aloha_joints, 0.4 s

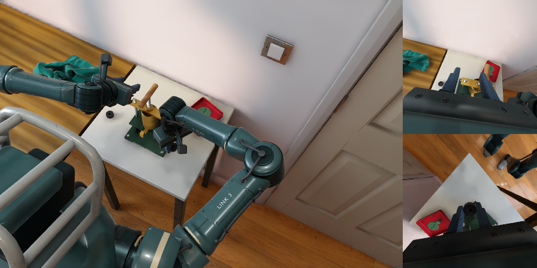R joints 103 30 -113 102 -81 73 -162, 442 -110 145, -1 -1 -100, -77 64 0, 28. L joints 94 32 -85 119 -133 86 80, 516 59 303, 76 -10 -64, -12 -99 0, 45. Torso joints 412. Base. Camera -45 -272 1138, 49 8 -87, 30 -95 9
[1.638, 0.558, -1.477, 2.073, -2.323, 1.494, 1.396, 0.41, 1.804, 0.519, -1.974, 1.785, -1.422, 1.267, -2.822, 0.26, 0.412, 0.000, 0.000, 0.000]

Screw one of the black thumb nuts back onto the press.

[1.483, 0.738, -1.556, 2.072, -2.487, 1.286, 1.326, 0.41, 1.892, 0.402, -1.878, 1.565, -1.273, 1.426, -2.811, 0.01, 0.413, 0.000, 0.000, 0.000]
